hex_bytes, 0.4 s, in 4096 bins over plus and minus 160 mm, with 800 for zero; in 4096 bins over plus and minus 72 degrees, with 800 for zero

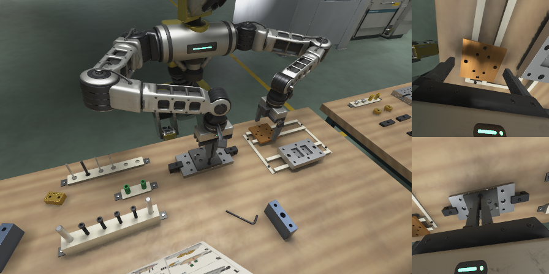R 58 541 474, 0 100 0, -91 0 -41, 6. L 294 577 660, 0 100 0, 39 0 -92, 110. Base. Camera 627, 5 70 71, 100 -8 0

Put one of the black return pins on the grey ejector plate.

8007FF80D800800800CE0800800800800800800002800800800
